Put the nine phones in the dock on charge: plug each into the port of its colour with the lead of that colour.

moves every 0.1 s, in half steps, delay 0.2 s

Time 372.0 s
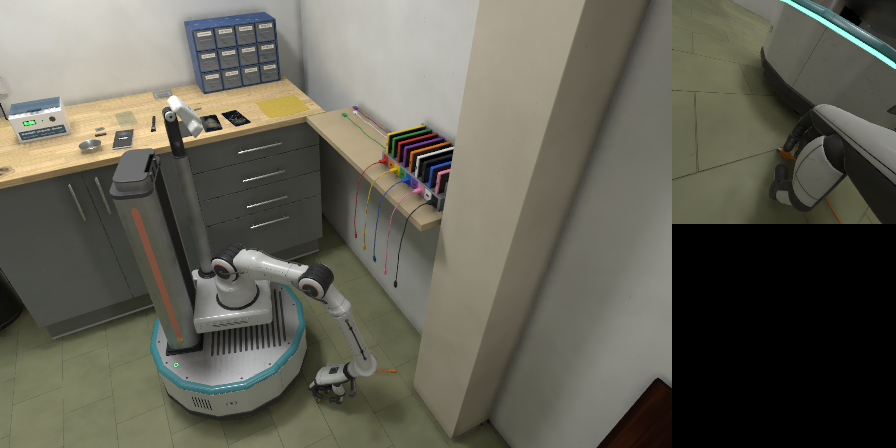C538 R486930498491599488405495531013t525542654i524592657m509561605r486557593l469556585e480778519

R493500507t500501500i500499500
R485502511500502500500t500502499i500498499l501500500
R479502518500504500500t500506498i501494498m500500497r500500497l501500497
R478504520t500503500i501496500m500501500r500500501l501500500
R479508518500502500500t500502500i500497499m500501500r499500500l500500499
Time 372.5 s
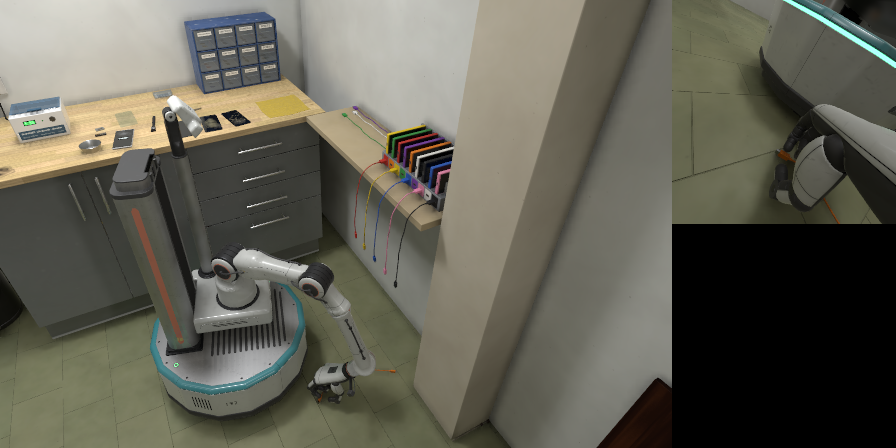C538 R484930499490599488405495532012t525543654i524592657m509561605r486557593l470556585e480778519

R485510511500502500500t500498501i500500501m500501502r500500502l500500502
R493514507t500501500i500497499r499500500l500499500
R498518502t501506497i502492497m500500496r500500496l500501497
R500518500t500502500i500498500m500500501r500499500l501500500
R500514500t499498501i499502501r500500501l500500501
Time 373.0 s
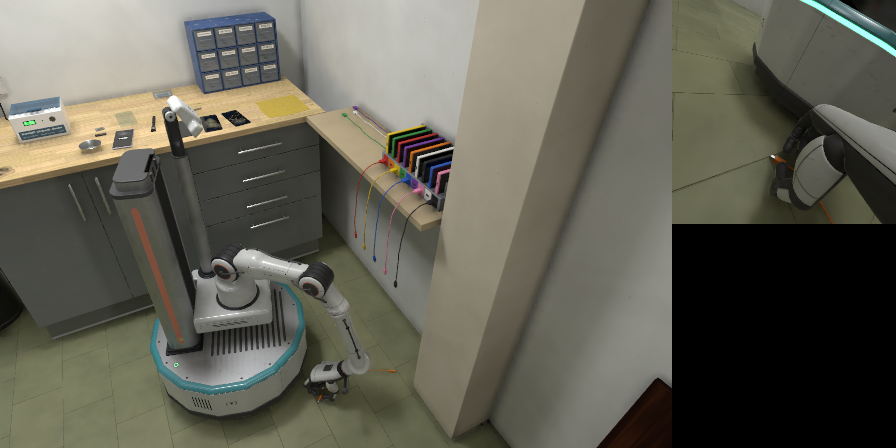C538 R480933503490599488406495534008t525546654i525588656m509562605r486557593l470555585e481778519

Rt499496502m500500503
Rl500500501
Rt500503500i500498500
Rt500506500i500496500
hold
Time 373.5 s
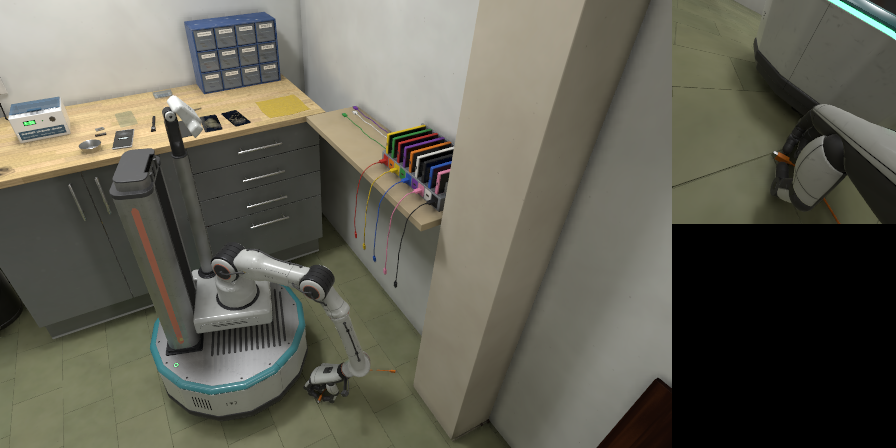C538 R480936503490599488406495534007t524546654i525587656m509562605r486557593l469555585e481781519

Rt500504500i500495500
Rt500502500i500495500
Rt500502500
Rt500503500i501495500
Rt500501499i500498499
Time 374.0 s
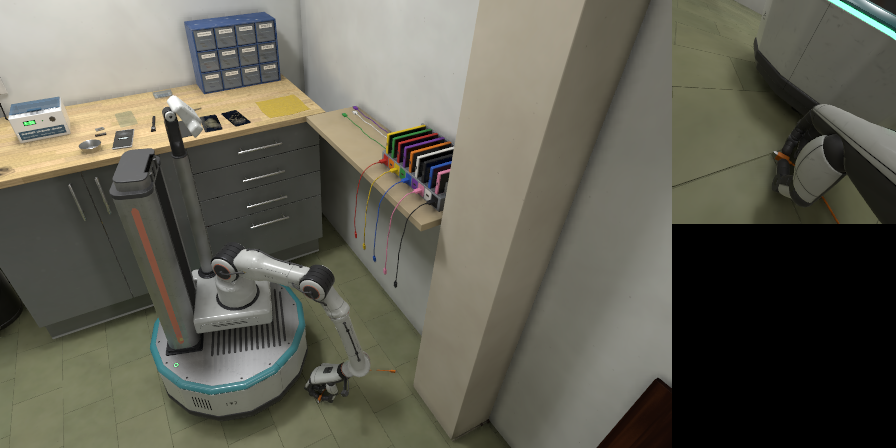C538 R480936503490599488406495534000t524552654i526582657m509562605r486557594l469555585e481781519

Rt501506497i501493496m500500497r500501497l501501497
Rt502511494i502488493m500499495r500500496l501501496
Rt502513493i503487492r500500496
R500496500t502514493i503487493m500500495r500500496l501501496
R500490500m500500495r500500496
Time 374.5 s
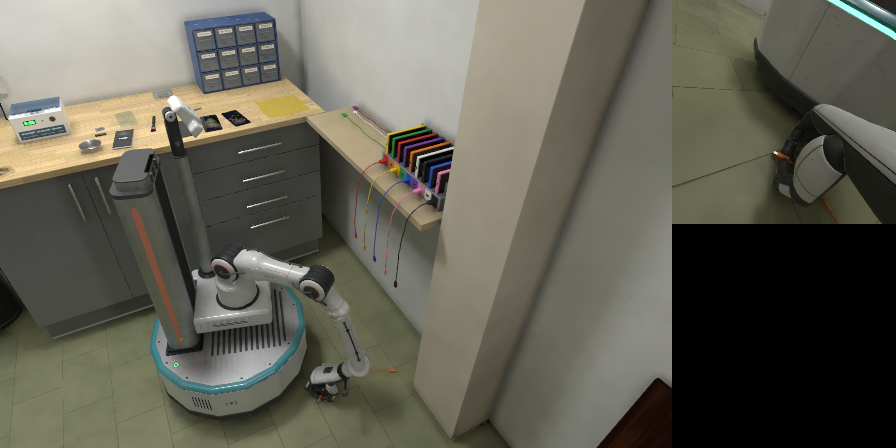C538 R480936503490599488406495534000t524553654i526579656m509562602r486558591l470556582e481781519

R500482500r500501496l501501497
R500478500m500500496r500501496l500501497
R500484500m500500496r500501496l500501497
R500492500
Rm500501496r500501496l500501497
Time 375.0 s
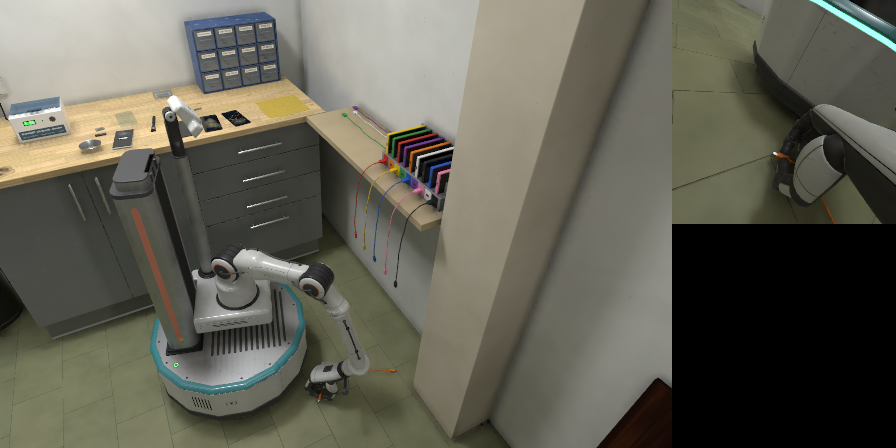C538 R480933503490599488406495534000t524554654i528578656m509561596r486558585l470558577e481778519

hold
R500498500
Rm500502498r499502499l500500499
hold
R500494500
R500488500
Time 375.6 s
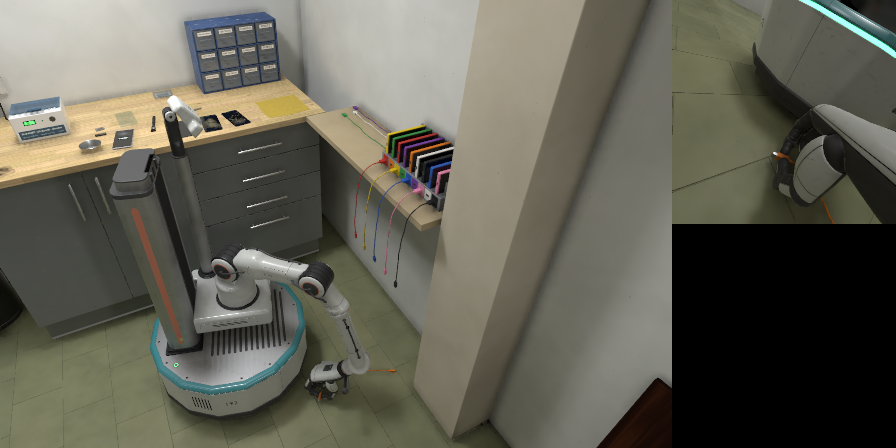C538 R480932503490599488406495534000t524554654i528578656m509563590r486559580l469559573e480777519

R500474502500498500500
R500458504500496500500
R504438506500490500500
R505420510500484500500
R507404513498480500500
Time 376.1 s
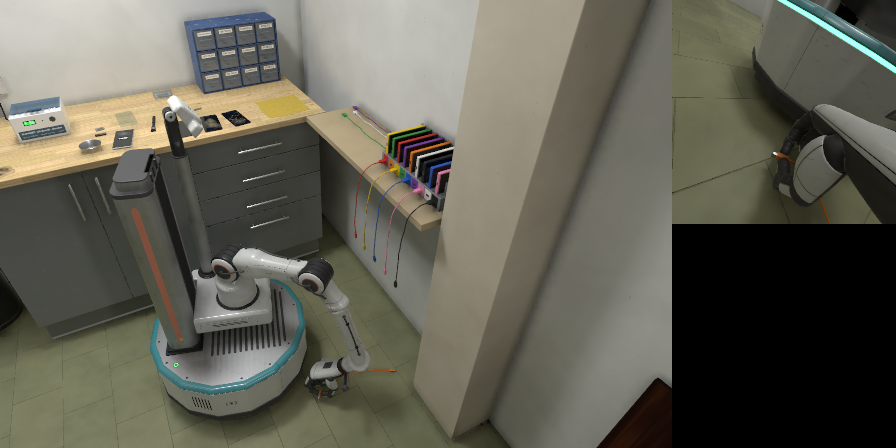C538 R480927503491599488405495532000t524554654i528578656m509564589r486560580l469559573e480772520

R507392515498476500500
R507386517500474500500
R508386519500472502500t503514494r500501499
R508384519498472502500
R508384519498474502500
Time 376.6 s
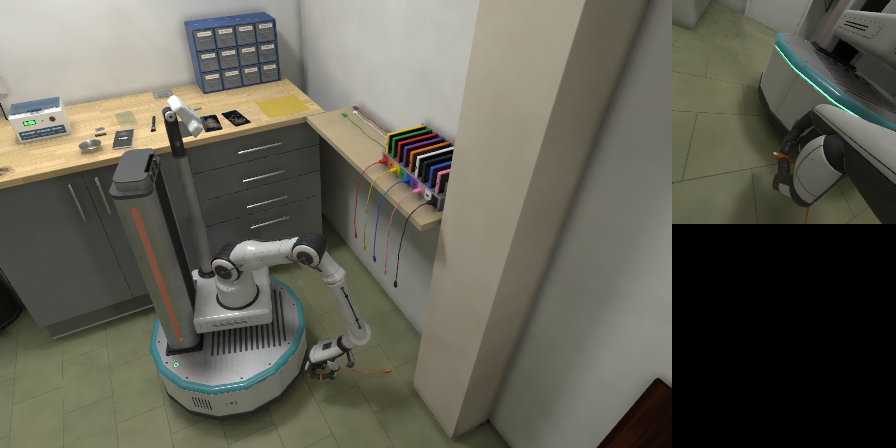C538 R482901507495599486401497513000t524554654i528578656m509564589r486560580l469559573e475747530

R505384518500476502500
R503384518500478502500
R501384518498480502500
R501382518498482502500
R501388516498486502500
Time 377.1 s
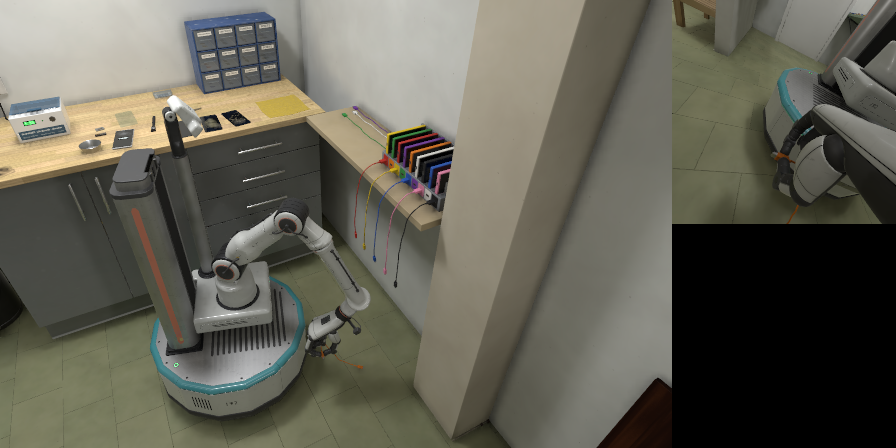C538 R483869512499599485401497488000t525554654i528579656m509564589r486561579l469559572e459723541

R499394514498488502500
R499410512498490502500
R499428510500492502500
R500452506500494502500
R500472504
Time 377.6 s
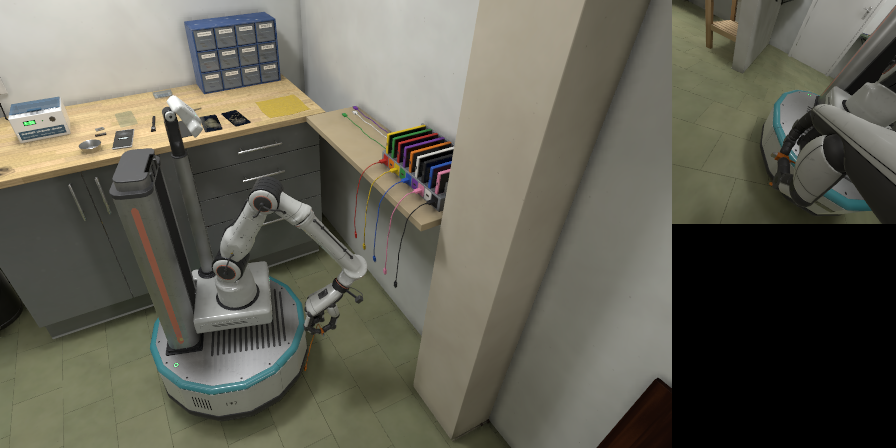C538 R483841516501599484403497474000t525554654i528579656m509564589r486561579l469559572e439708548

R500492500
R502508498
R502524494t504513493
R503536490
R503550482
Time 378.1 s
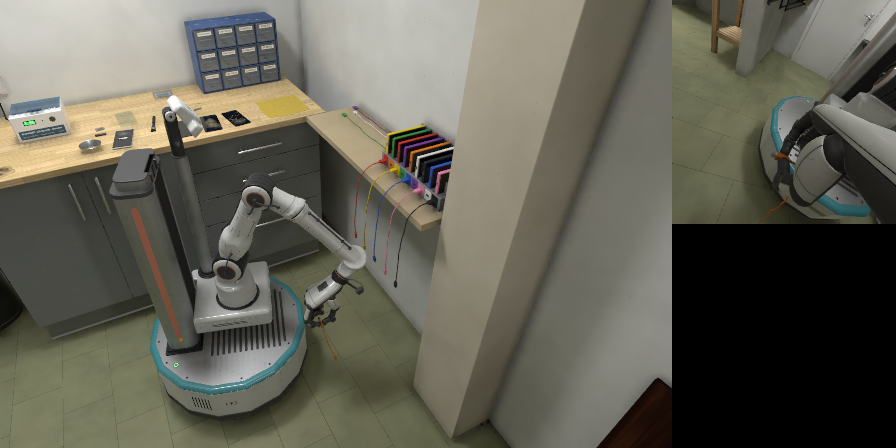C538 R483835517501599485404496472000t525554654i528579656m509564589r486561579l469559572e436707549

R506562471
R509572461500502500500
R510576451500504500500
R511580439500504498500
R512582431500504498500
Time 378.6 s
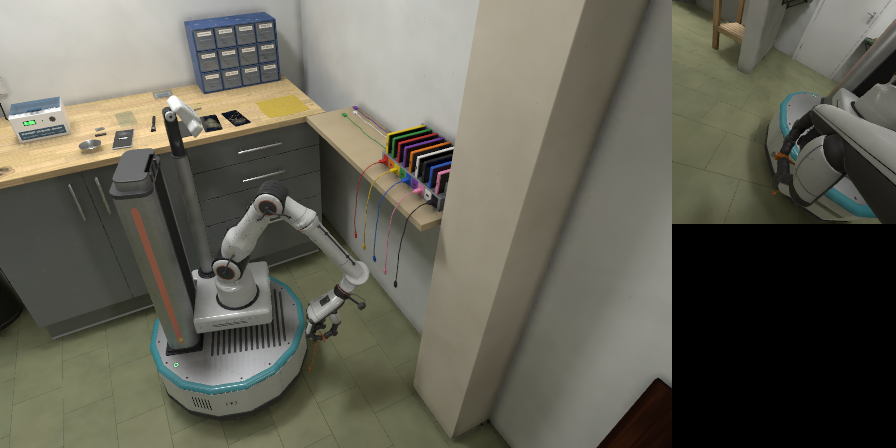C538 R485850511500599484404495472000t525554654i528579656m509564589r486561579l469559572e447713545

R514584429
R516586426498502500500
R518588424498502500500
R518594420498502502500
R518592422498500502500
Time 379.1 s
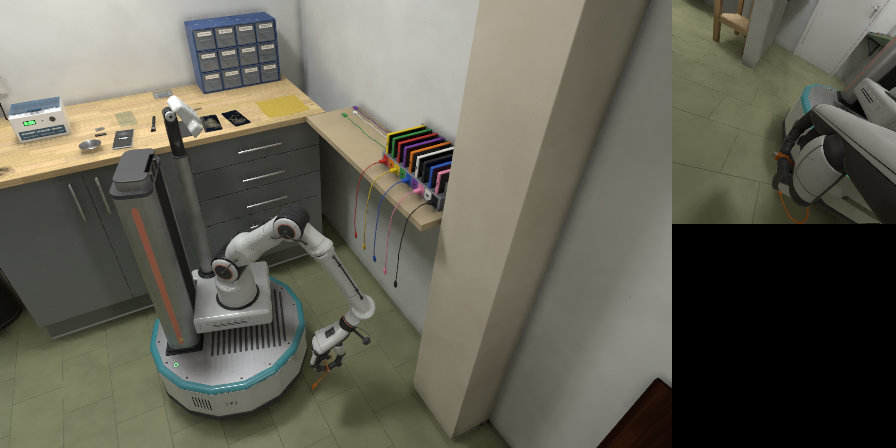C538 R489873492498599485403494476000t525554654i528579656m509564589r486561579l469559572e463729533

R520594422496498504500
R520596420496498504500
R520596420496498504500
R520592420496498502500
R518588422496498502500
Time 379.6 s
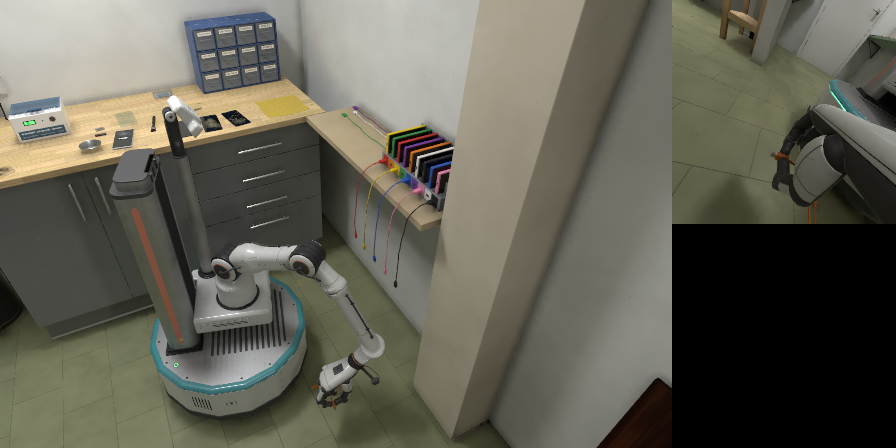C538 R494899471493598484403489477000t525554654i528579656m509564589r486561579l469559572e475757519

R514580429
R513572435498498500500
R509558443
R506550451
R505540461
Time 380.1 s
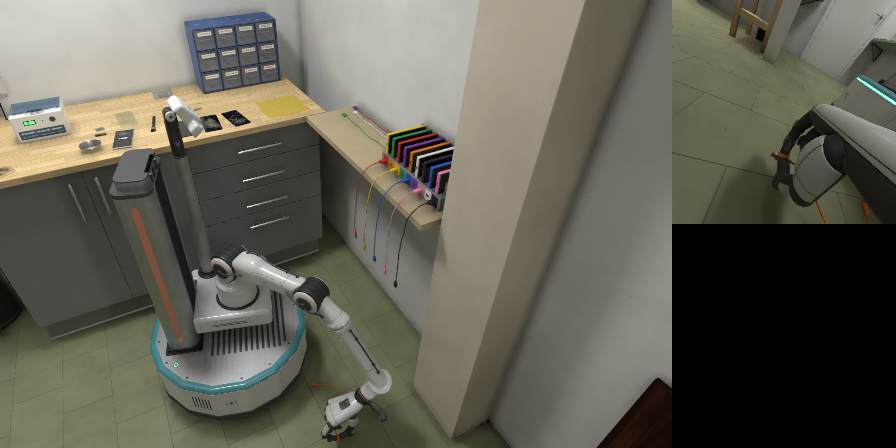C538 R499922452489598483404485477000t525554654i528579656m509564589r486561579l469559572e476789509

R504532472
R503524482t505514493
R501516490498500498500
R502508496
R502504498
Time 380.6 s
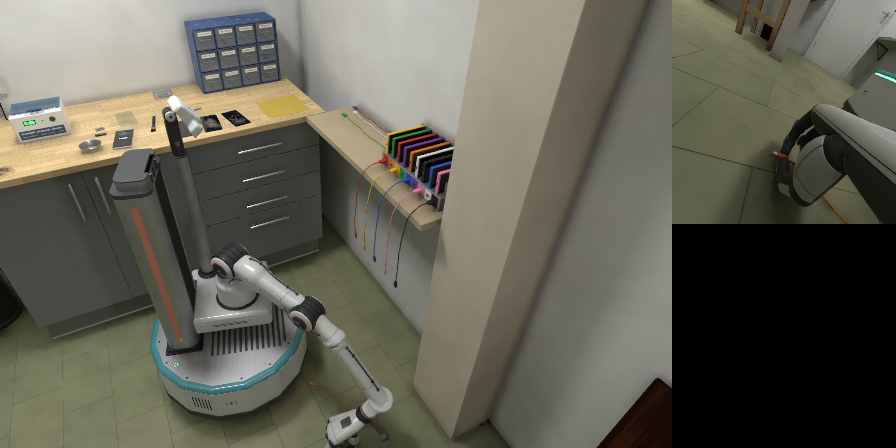C538 R499933442489598483404485477000t526554654i528579656m509564589r486561579l469559572e472808507

hold
hold
hold
hold
hold
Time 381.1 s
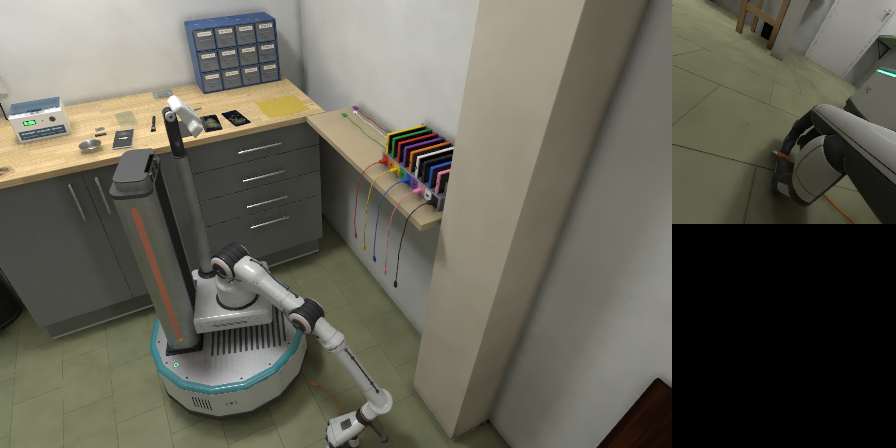C538 R500935442489598482404485477000t527554654i528579656m509564589r486561579l469559572e471810507

hold
hold
Rt503513494i501488494
R502496500t501506497i500494497
Rt500499500i500499500
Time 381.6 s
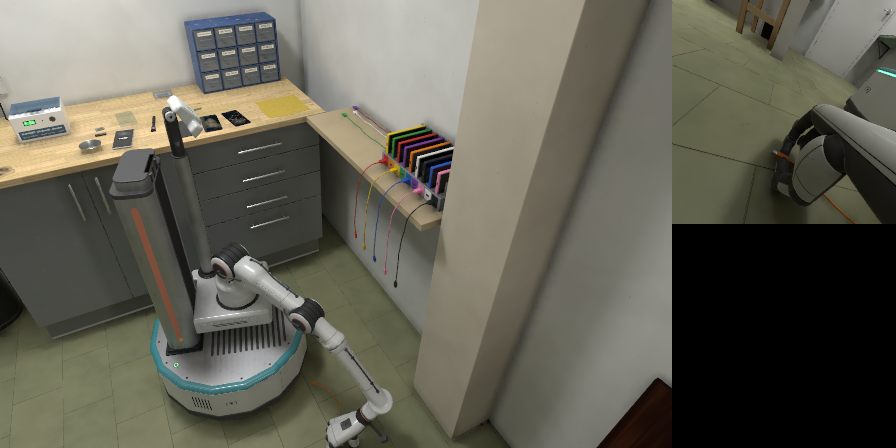C538 R500935442490598482404485477000t527554654i528579656m509564589r486561579l469559572e471810507

R504496502i500501500
R506496502t500499500i500502500
R510494503t500498500i500502500
R512494503t500497500i500503500
R514494503t499490500i498510500m500498507r500499502l500500503
